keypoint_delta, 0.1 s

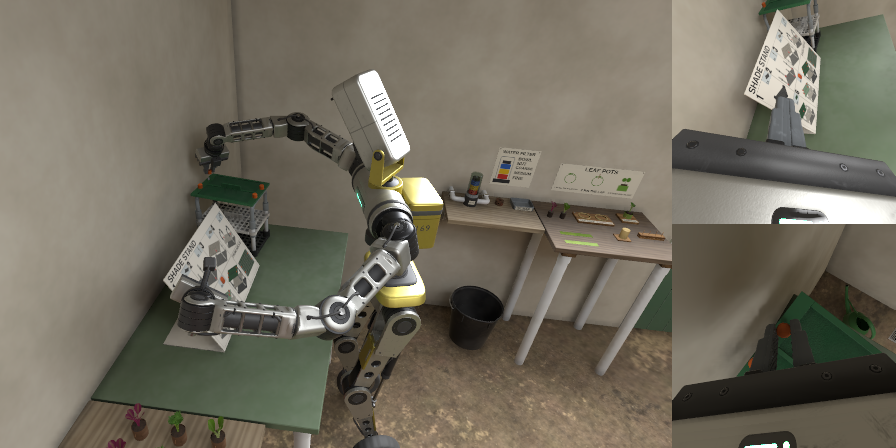R -440 780 1523, -30 87 40, 80 0 60, 17. L -274 713 791, -21 43 88, 87 49 -3, 0. Base. Camera 1073, 4 55 84, 100 -6 0

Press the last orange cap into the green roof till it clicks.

R496507504513500510486500490 L500500500 B500500500
